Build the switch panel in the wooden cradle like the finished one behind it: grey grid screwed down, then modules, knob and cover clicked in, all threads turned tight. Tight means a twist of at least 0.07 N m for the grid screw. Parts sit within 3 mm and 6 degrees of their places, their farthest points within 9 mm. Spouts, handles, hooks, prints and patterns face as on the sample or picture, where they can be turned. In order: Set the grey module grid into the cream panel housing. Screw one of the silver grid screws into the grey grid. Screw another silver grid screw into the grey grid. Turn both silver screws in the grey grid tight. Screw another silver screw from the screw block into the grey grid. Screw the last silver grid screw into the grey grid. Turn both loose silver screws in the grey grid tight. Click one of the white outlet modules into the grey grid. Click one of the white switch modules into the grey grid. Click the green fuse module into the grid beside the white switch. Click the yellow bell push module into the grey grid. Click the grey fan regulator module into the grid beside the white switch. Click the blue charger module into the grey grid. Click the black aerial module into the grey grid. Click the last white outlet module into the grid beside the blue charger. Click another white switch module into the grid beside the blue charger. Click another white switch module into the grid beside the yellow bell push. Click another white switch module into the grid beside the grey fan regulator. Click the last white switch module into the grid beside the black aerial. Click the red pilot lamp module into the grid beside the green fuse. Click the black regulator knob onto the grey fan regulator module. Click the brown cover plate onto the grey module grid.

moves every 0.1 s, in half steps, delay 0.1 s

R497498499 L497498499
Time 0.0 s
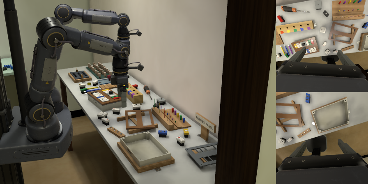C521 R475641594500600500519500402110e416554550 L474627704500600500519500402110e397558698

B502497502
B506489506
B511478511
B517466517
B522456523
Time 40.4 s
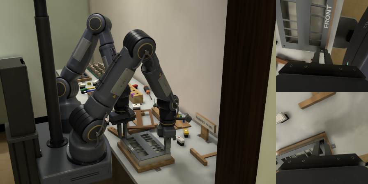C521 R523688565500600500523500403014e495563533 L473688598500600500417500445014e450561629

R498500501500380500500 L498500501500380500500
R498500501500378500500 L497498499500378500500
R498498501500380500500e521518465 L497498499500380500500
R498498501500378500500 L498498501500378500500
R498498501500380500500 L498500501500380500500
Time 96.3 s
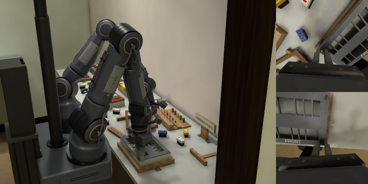C521 R494688552500600500564500423014e483556526 L503688611500600500457500410014e459568632

R497498499500380500500 L497500499500380500500
R498498501500382500500 L497498499500380500500
R498500501500378500500 L498500501500378500500
R498500501500378500500 L497500499500378500500
R497500499500378500500 L497498499500380500500
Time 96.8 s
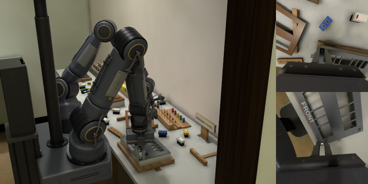C521 R494688552500600500597500522014e487559519 L503688611500600500561500421014e458566620

R498498501500380500500 L498498501500382500500
R498498501500380500500 L498498501500380500500
R498498501500378500500 L498500501500378500500
R498500501502380499500 L497500499501380502500
R498500501502380499500 L497498499501380502500
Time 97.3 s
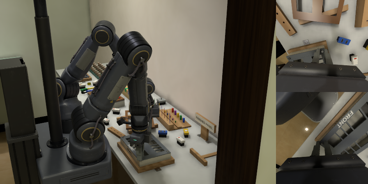C521 R494688552500600500524500597014e491562513 L503688611500600499598500519014e457566606

R497498499500380500500 L500498500502380499500
R498498501500380500500 L498500501502380499500
R498498501500376500500 L498500501502378499500
R498498501500378500500 L498500501500380500500
R498500501500386500486 L498498501500388500486
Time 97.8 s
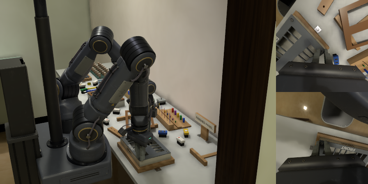C521 R494688552500600500425500566014e493564508 L503688611500600500528500596014e456570591

R498500501500428500500 L498498501500428500500
R498498501500472500500
L498500501500496500500
hold
hold
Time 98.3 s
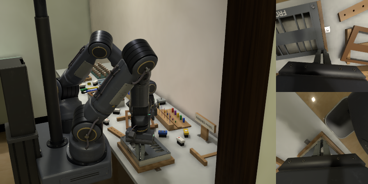C521 R494688552500600500404500527007e495566506 L503688611500600500485500599007e456573584

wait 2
R498500501500548500500 L498500501500546500500
R498500501500594500500 L498500501499594498500
R498500501500614500500 L498500501499614498500
R496500501499616498500 L498500501499616498500
R496500501499614498500 L498500501498612501500
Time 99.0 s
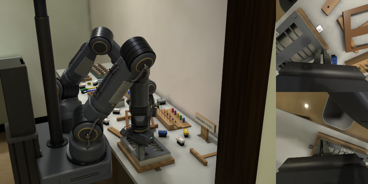C521 R494688552500600500432500573007e493564508 L503688611500600500538500592007e456570591

R496500501500618500500 L498500501498616501500
R496500501500616500500 L496500500498616501500
R496500501500616500500 L496500500498616501500
R496500501500614500500 L496500500498616501500
R497500503500616500500 L496500500498616501500
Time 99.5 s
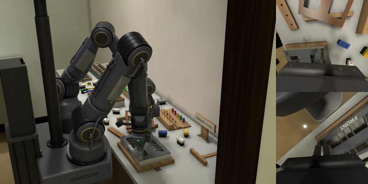C521 R494688551500600500528500596007e490561513 L503688611500600501599500515007e457566604

R497500503500616500500 L496500500498616501500
R497500503500616500500 L496500500498616501500
R497500503500614500500 L496500500499614503500
R497500503500614500500 L496500500499614503500
R497500503500616500500 L496500500499614503500
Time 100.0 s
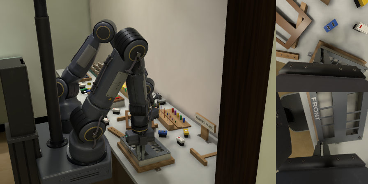C521 R494688551500600500597500524007e487559518 L503688611500600500562500421007e458566617

R497500503500616500500 L496500500499614503500
R499500503500616500500 L496500501499614503500
R499500503500616500500 L496500501499616503500
R499500503500614500500 L496500501498614501500
R499500503499616498500e489494528 L496500501498616501500
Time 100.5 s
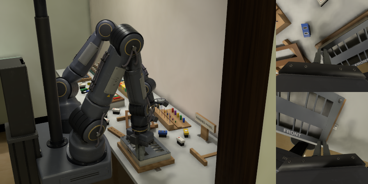C521 R494688551500600500569500428007e484557524 L503688611500600500463500407007e459568630

R499500503499614498500 L496500501500614500500
R499500503500614500500 L496500501500614500500
R498500501500616500500 L497500503501616502500
R498500501499614498500 L497500503501612502500
R498500501499618498500 L497500503500616500500
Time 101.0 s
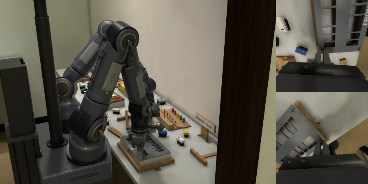C521 R494688552500600500472500404007e480555531 L503688611500600500401500485007e460572641

R498500501500616500500 L497500503500616500500
R497500499500614500500 L499500503501616502500
R497500499500616500500 L499500503500618500500
R497500499500616500500 L499500503500618500500
R497500499500604500500 L499500503500608500500
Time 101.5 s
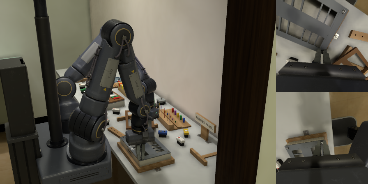C521 R494688552500600501402500478007e475554540 L503688611500600500438500579007e461577651

R497500499498570501500 L499500503500572500500
L499500503500528500500
hold
R497500499500500500500
hold
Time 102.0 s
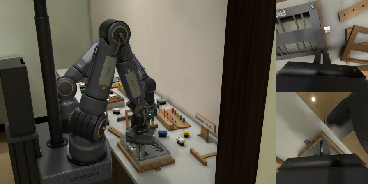C521 R494688552500600500404500528007e473554544 L503688611500600500485500599007e461581656

R497500499500508500500 L499500503502506499500
R497500499500544500500 L499500503502542499500
R497500499500584500500e491502522 L499500503500582500500
R497500499500606500500 L496500501500604500500
R498500501498604501500 L496500501500602500500
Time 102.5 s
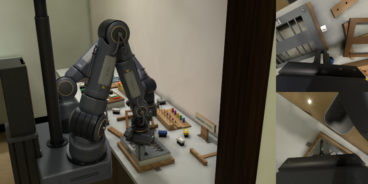C521 R494688552500600501416500554007e472554546 L503688611500600500514500599008e461582658

R496500501498568501500 L497500503500568500500
R496500501499526498500 L498500501500526500500
hold
hold
R496500500501500502512 L498500501503500501512
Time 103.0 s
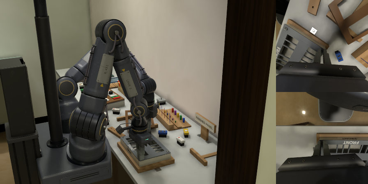C521 R494688552501600500452501588007e469555552 L503688611500600499559500581007e461585661

hold
hold
hold
hold
hold
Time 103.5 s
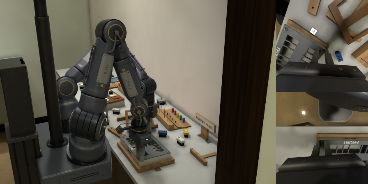C521 R494688552500600500452500588019e469555551 L503688611500600500559500581020e462585661

R498498501 L498498501
R498488501 L498486501500498500500
R502474499500492500540 L496474501500492500500
R515456501500460500500e455482482 L482464515499468498500
R532446501500426500500e465482462 L466464534500442500540
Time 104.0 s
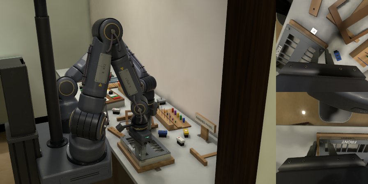C521 R494685552500600500447500585041e466554550 L502685612500600500555500583019e460584661

R554452501500404500500e499486451 L449474557500416500500
R575464502500396500500e533496451 L435486571500400500500
R586478502500396500500 L427494578500394500500
R590484501499392498500 L422498582500392500500
R587490500499392498500 L424498582501392502500
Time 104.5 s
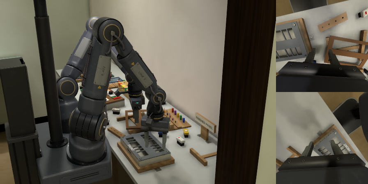C521 R512675553500600500401500513059e468552540 L487680629500600500476501597052e442571664

R588494502500392500500 L424498582501392502500
R589496503500392500500 L424500582503392501500
R589498503502392499500 L424500582502392499500
R588498502502392499500 L425498579500392500500
R587500500500394500500 L427498578500394500500
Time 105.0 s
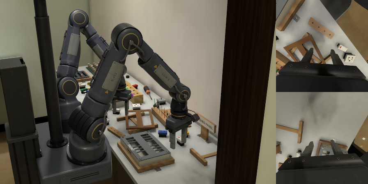C521 R536674553500600500434500425059e484557534 L467680650501600500406501533059e421561662

R588500502500394500500 L425502579501394502500
R586500502502396499500 L425504579501396502500
R582502502502402499500 L427510578501394502500
R568506500499414498500 L432518574502398499500
R546510502499436498500 L444532561503410501500
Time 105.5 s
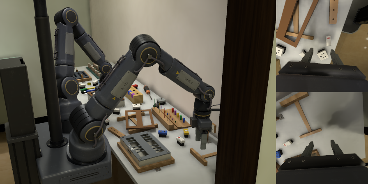C521 R558674554499600500521500402059e500567530 L448682671500600500420500440059e407558658

R524510502502460499500 L460540542501428502500
R510508498502482499500 L478536521500454500500
R501502497 L491526505500480500500
R497498499499500498500 L497512499
hold
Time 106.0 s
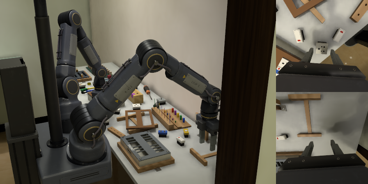C521 R563676554500600500545500410059e505572529 L440691679500600499455499411059e410561663

L500498500502500499500
hold
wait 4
R499500498 L499500498
hold
R499498498 L499498498
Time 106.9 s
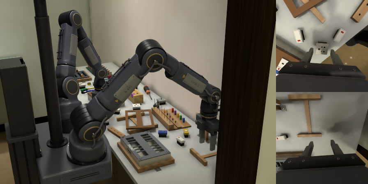C521 R563676554500600500544500410059e505571529 L441691679500600500455500411059e411561664

hold
hold
L499508498
L499518498
L500522500
